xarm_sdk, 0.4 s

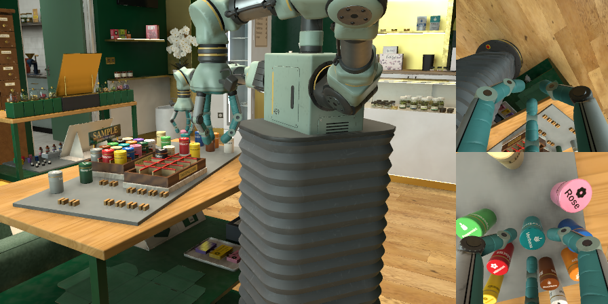R 171 -833 101, 0 0 -100, -100 5 0, 51, tips 0 -34 147, 29 17 147, -29 17 147. L 398 253 291, 0 0 -100, 85 53 0, 26, tips 0 21 147, 18 -10 147, -18 -11 147. Base. Camera 685 1097 470, -34 -91 -23, -94 35 0
right.set_servo_cartesian([170.8, -833.0, 101.0, -180.0, -0.2, -92.8])
right.set_gripper_position(305)
right.move_thumb(0.0, -33.5, 146.6)
right.move_index(29.0, 16.6, 146.9)
right.move_middle(-29.1, 16.5, 146.6)
left.set_servo_cartesian([398.4, 253.4, 291.0, -179.8, -0.1, 122.2])
left.set_gripper_position(154)
left.move_thumb(0.0, 21.1, 146.6)
left.move_index(18.1, -10.1, 147.0)
left.move_middle(-18.0, -10.5, 146.5)
base.move(0.0, 0.0, 0.0)

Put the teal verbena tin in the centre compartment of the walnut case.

right.set_servo_cartesian([169.8, -833.0, 78.8, -180.0, -0.2, -92.6])
right.move_thumb(0.0, -33.2, 146.6)
right.move_index(28.8, 16.6, 146.8)
right.move_middle(-28.4, 16.2, 146.5)
left.set_gripper_position(153)
left.move_thumb(0.0, 20.8, 147.3)
left.move_middle(-18.1, -10.6, 146.5)
